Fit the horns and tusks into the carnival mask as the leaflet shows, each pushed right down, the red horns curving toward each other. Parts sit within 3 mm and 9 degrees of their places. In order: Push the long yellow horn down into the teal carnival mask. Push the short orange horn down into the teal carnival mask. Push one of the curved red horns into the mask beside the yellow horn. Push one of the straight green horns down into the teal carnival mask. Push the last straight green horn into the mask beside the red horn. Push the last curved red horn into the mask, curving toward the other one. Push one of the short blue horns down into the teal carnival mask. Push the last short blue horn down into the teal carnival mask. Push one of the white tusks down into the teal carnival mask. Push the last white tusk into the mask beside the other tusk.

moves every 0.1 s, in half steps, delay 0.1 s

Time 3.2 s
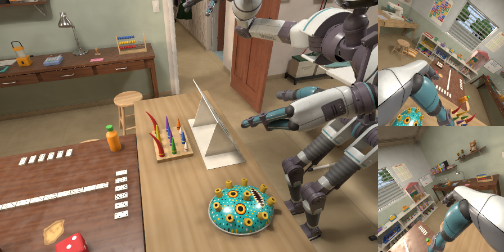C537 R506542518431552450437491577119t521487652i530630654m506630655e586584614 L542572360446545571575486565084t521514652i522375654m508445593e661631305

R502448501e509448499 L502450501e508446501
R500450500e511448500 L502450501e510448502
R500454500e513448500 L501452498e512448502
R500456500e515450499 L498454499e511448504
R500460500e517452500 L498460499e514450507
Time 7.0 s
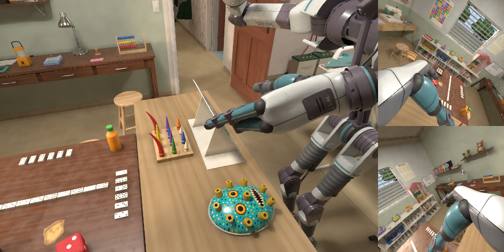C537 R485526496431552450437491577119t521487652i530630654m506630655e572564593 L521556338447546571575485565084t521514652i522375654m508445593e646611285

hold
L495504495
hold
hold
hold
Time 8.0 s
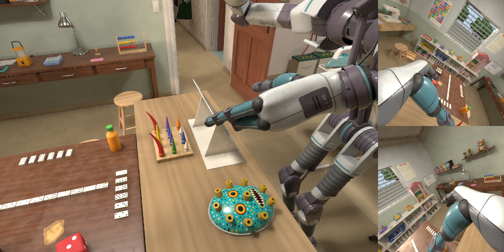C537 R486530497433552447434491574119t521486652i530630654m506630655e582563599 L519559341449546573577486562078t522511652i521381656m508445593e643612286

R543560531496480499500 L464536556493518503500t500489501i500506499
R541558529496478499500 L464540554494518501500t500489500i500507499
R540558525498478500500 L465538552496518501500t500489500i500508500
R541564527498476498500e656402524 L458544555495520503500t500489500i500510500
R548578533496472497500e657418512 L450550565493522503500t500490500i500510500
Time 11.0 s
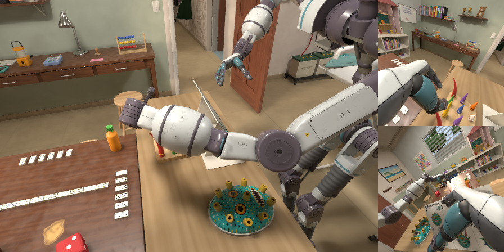C537 R551619497517542411402500481119t521486652i530630654m506630654e633530611 L446637445533576556587500450020t522470653i523414655m508446593e557613365

hold
hold
hold
hold
hold
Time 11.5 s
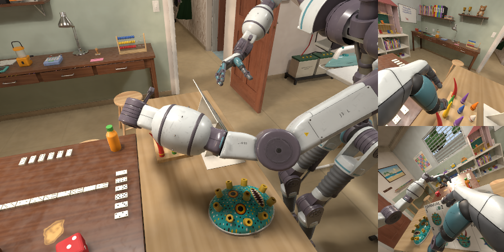C537 R551619497517542411402500481119t521486652i530630654m506630654e633530611 L446636445532577556587500450020t522470653i523414655m508446593e556612365

hold
L504512509t500497500i500503500
L510528519t500495500i501505500
L520550531500498500500i500504500
L525564538i500504499m500500499
L528572543t500501500i500501500m500500499
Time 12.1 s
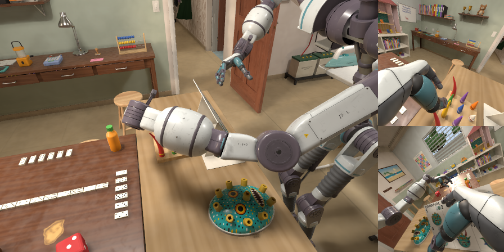C537 R551619497517542411402500481119t521486652i530630654m506630654e633530611 L449645451532577556587500451013t522466653i523418655m508446593e559618367

L525568538500498500500t500499500i500502500
L517560526t500494499i501506499m500500498
L511554515t500499500i500501500m500500501
L505546507i500498500m500500501
L502546502t499501501i499498501
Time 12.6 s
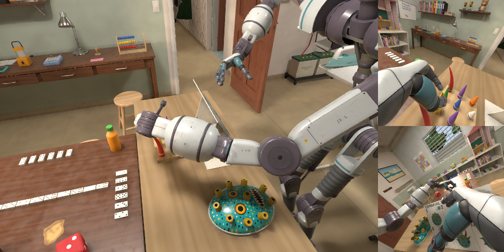C537 R551619497517542411402500481119t521486652i530630654m506630654e633530611 L453659457531577556588500452009t522463653i524422654m508446592e563625372

L500542500t500497500i500503500
L500536500t500495500i500504500
L500522500t500495500i501505500
L500508500t500497499i500502499
Lt499500500i500500501
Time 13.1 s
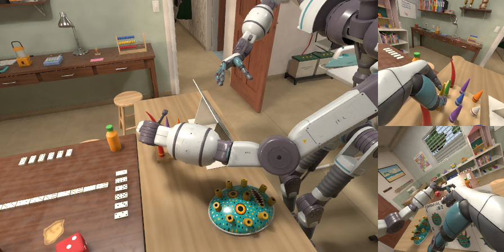C537 R551619497517542411402500481119t521486652i530630654m506630654e633530611 L453667457531577556587500452004t522459653i524424655m508446593e564626374

Lt500498500i500502500
Lt500497501i500503501
Lt500496500i501506500
Lt500499499i500502499
Lt500494498i501506498m500500498
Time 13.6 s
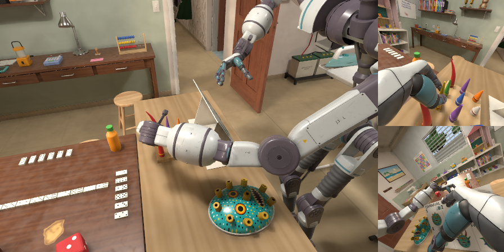C537 R551619497517542411402500481119t521486652i530630654m506630654e633530611 L453667457531577556588500452001t521458654i524427656m508446593e564626374

Lt501488496i502511496m500501496
L500498500t501486496i502513496e498498491
L500484500t502487496m500500496
L500468498t502487496i502513495m500500496
L498444500m500500496
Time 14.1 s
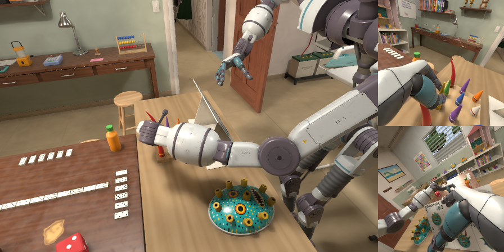C537 R551619497517542411402500481119t521486652i530630654m506630654e633530611 L453666457531577556588500452000t521457653i524428655m508446588e564626372

L500430500m500500496
L500414498
L504406493500498498500i502513496m500500496
L511412476499492496500
L519430457499486494500m500499497
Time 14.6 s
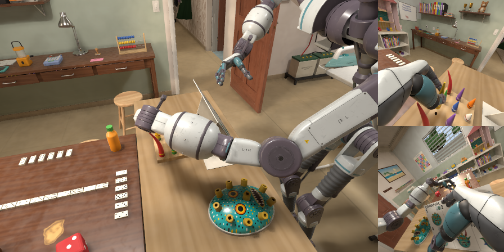C537 R551619497517542411402500481119t521486652i530630654m506630654e633530611 L453646456531577556588499453000t521456653i524428655m509446582e562622365

R500500498 L532452435498476491500e531510419
L539466418496470489500
L546474407497466487500m500499498
L547482403497466487500
L549484404495466487500
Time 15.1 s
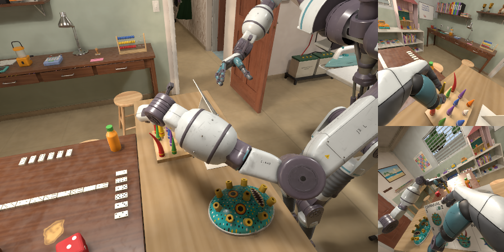C537 R551619496517542411402500481119t521486652i530630654m506630654e633530611 L464635435521576561597490479000t521457653i524428655m509444578e574626343

L547484403495466485500
L549490402495466485500
L549494400495466485500
L550500398495466487500
L550504398495466487500
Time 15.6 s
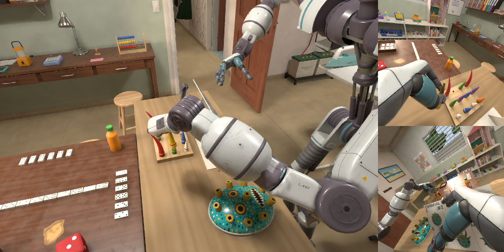C537 R551619496517542411402500481119t521486652i530630654m506630654e633530611 L475632413511576564598479508000t521457653i524428655m509444578e590628324

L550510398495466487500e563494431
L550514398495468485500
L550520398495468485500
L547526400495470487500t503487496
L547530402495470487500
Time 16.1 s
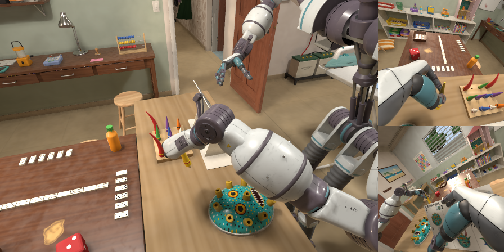C537 R551619496517542411402500481119t521486652i530630654m506630654e633530611 L488635388500578563588470537000t521457653i524428655m509444578e608627309

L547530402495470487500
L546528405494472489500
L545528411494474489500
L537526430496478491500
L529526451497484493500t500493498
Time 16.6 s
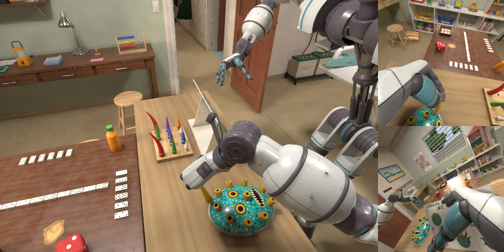C537 R551619496517542411402500481119t521486652i530630654m506630654e633530611 L500642364492580559573464559000t523450651i525435653m509444578e625625299

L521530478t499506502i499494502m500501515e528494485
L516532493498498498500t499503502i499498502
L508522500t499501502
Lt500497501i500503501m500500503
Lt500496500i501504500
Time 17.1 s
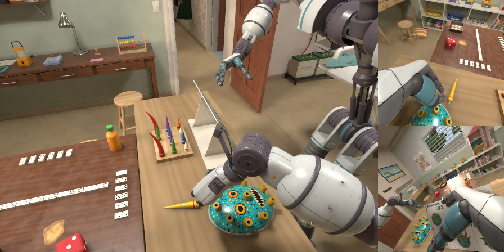C537 R551619496517542411402500481119t521486652i530630654m506630654e633530611 L505648360491581558569463562000t521453653i525432655m509445593e630625297

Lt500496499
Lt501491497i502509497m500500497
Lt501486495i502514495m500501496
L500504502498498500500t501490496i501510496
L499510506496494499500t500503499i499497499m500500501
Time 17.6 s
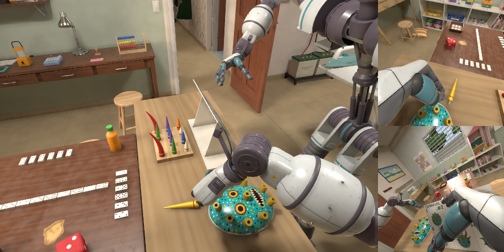C537 R551619496517542411402500481119t521486652i530630654m506630654e633530611 L505649360491581557568463563000t521449653i525435655m509447589e630625297

L500518512491488496500t500517501i498482501m500499503
L499528516487480493500t500521501i498481500m500499504
L497538522483474492500i498483500
L497544526481472492500m500500501
L496544528479470492500
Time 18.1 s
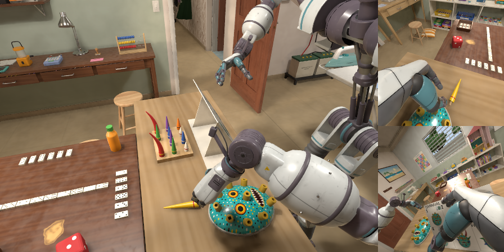C537 R551619496517542411402500481119t521486652i530630654m506630654e633530611 L504655363487587548556467576019t521470653i523415655m509446593e624630304

L497544526478470489500
L497544526478470489500
L497544526478470489500
L496546528477470491500
L494546527477470491500
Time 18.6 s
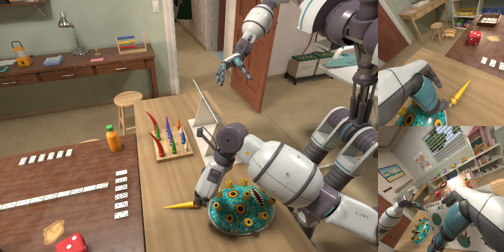C537 R551619496517542411402500481119t521486652i530630654m506630654e633530611 L503667368484595528531477592021t521471653i523413655m509446593e612638317

L494546527479470492500e450518563
L496546528480470490500e447508556
L494538529481474492500e430472524
L495532523483478492500e413424484
L495524513487482493500e410404469
